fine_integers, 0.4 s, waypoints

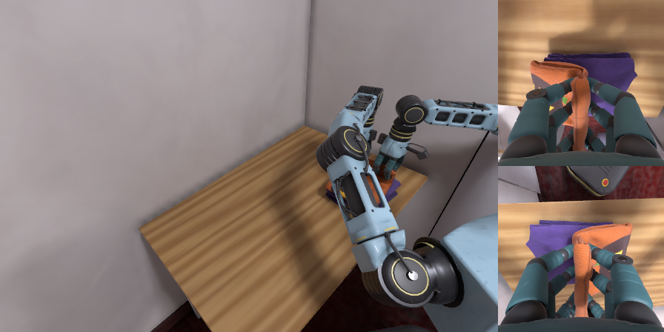R 459 23 143, -2 12 -99, -55 83 12, 4, tips 18 -11 129, 19 9 131, -19 8 131, -19 -11 130. L 547 81 143, -10 7 -99, 55 -83 -12, 5, tips 19 11 129, 19 -10 129, -19 -9 130, -19 11 131. Base. Camera -140 492 737, 78 -4 -63, -12 -99 -9
45933,2266,14273,-8941,29939,1937,406,1811,-1110,12910,1857,915,13053,-1857,797,13099,-1857,-1129,13007,54736,8055,14299,-29089,-8789,1135,467,1917,1075,12855,1857,-1012,12929,-1857,-877,13049,-1857,1095,13081,0,0,0

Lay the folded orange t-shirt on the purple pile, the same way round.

46666,1198,12770,-8937,29962,2123,0,1835,1710,11139,1857,-3164,9539,-1857,-3394,9410,-1857,3007,9658,55464,7023,12752,-29002,-8765,1170,0,1836,-1549,11197,1857,2947,9841,-1857,3203,9545,-1857,-3267,9464,8,12,1
